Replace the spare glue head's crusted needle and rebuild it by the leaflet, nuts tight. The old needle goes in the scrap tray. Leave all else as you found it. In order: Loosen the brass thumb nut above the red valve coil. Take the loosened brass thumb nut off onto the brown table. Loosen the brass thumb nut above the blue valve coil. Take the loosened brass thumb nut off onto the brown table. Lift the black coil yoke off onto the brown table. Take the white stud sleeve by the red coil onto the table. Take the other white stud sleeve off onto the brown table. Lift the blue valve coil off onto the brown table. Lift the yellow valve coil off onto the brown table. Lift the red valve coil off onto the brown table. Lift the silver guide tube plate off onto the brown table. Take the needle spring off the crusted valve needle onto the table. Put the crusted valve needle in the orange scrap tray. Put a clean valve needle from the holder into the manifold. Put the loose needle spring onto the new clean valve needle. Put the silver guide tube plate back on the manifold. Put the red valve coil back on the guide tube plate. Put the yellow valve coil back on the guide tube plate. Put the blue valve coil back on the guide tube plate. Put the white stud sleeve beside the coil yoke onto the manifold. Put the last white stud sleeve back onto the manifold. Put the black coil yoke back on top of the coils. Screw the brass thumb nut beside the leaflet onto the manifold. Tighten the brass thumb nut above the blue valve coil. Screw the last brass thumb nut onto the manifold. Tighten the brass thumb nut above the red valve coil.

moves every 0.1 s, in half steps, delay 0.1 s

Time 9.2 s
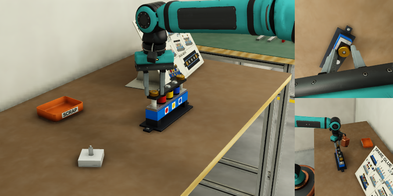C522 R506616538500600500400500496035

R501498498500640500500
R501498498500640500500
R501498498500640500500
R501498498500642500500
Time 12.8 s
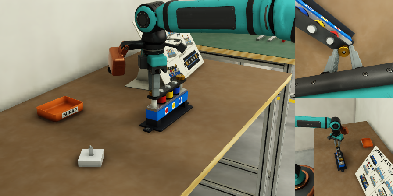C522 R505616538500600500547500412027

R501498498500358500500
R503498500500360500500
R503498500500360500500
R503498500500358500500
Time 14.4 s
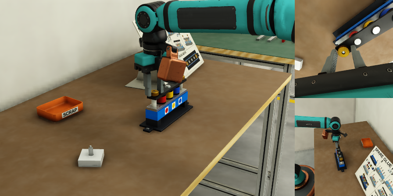C522 R506616538500600500582500558035

R501496498500558500500
R501498498500600500500
R501498498500628500500
R501498498500638500500
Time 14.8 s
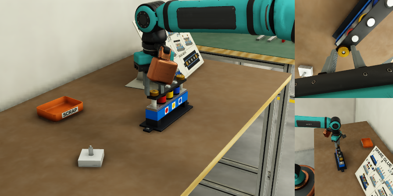C522 R506616538501600500599499517035

R501498498499640502500
R502498497500642503500
R502498497502642501500
R502496497500640500500
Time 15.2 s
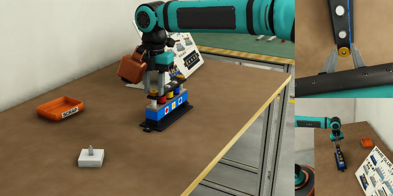C522 R506616538500600500580500440035

R501498498500640500500
R501498498500640500500
R501498498502640501500
R501498498502640501500
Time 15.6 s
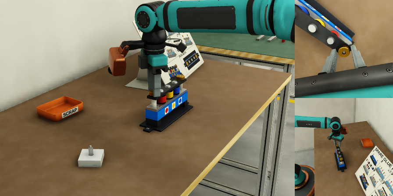C522 R506616538500600499512499401035

R501498498502640501500
R501498498500640500500
R501498498500640500500
R501496498500640500500
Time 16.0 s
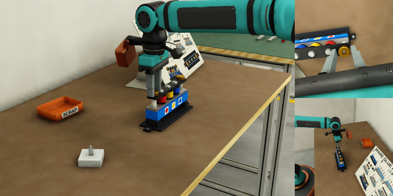C522 R506616538500600500445500416035

R501496498501640498500
R501496498501640498500
R501498498501640498500
R501498498500642500500
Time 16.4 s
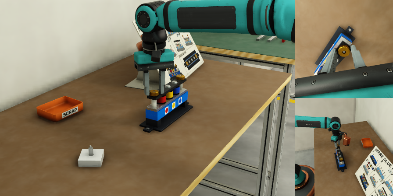C522 R506616538500600500400500492035

R502498497500642500500
R502498497500640500500
R501498498500640500500
R501498498500640500500
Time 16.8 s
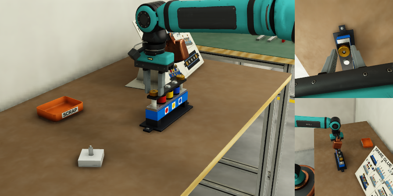C522 R506616538500600500425500566035

R501498498500640500500
R501498498500640500500
R501498498500640500500
R501498498498640499500
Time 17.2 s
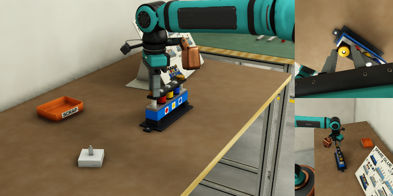C522 R506616538500600500496500600035

R501498498498612499500
R501498498498572499465
R501498498500534500500
hold
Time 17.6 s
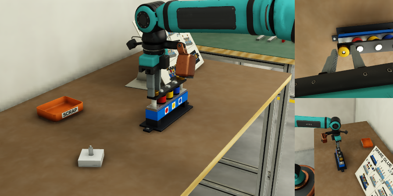C522 R506616538500600500546500589027

hold
hold
R501496498500468500500
R501496498500424500500
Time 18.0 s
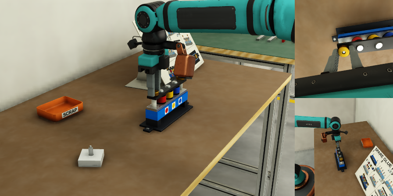C522 R506616538500600500547500588027

R501496498500382500500
R501496498500364500500
R501496498500360500500
R501496498500360500500
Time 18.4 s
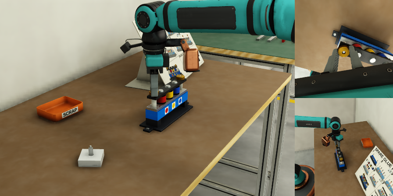C522 R506616538500600500486500599027

R501496498500358500500
R501496498500358500500
R501496498500358500500
R501496498500358500500
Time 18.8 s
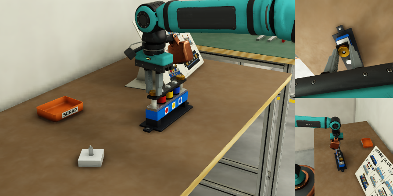C522 R505616538500600500413500549027

R501496498500358500500
R501496498500358500500
R501496498500360500500
R501496498500360500500
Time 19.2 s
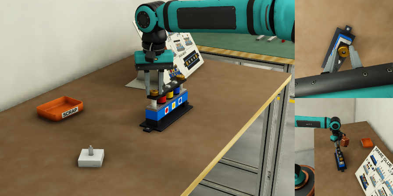C522 R505616538500600500404500471027

R501496498500358500500
R501496498500358500500
R501496498500358500500
R501496498500358500500
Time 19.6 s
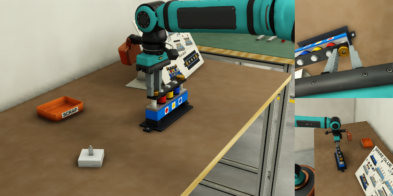C522 R505616538500600500447500415027

R503496500500358500500
R503496500500358500500
R503496500500358500500
R503496500500358500500
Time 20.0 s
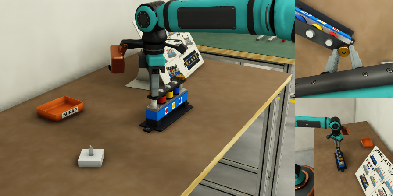C522 R505616538500600500535500406027

R501496498500358500500
R501496498500360500500
R501496498500360500500
R503496500500360500500
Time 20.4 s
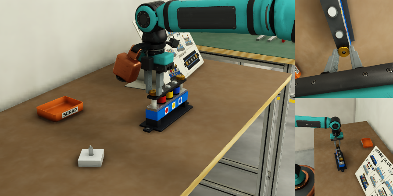C522 R505616538500600500587500451027

R503496500500358500500
R503496500500358500500
R503496500500368500500
R501496498500408500500
